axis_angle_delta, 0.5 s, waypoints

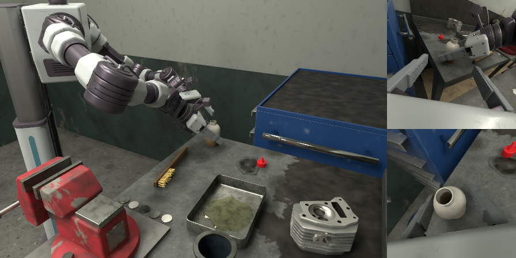R 550 -321 889, 76 -4 -65, -5 -100 0, 76. L 509 -209 931, 19 -95 -24, -98 -19 0, 104. Camera 240 -1188 1358, 22 87 -43, 97 -25 0

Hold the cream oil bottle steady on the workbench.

right position: -0.2 0.1 3.4
left position: 0.0 0.0 0.0
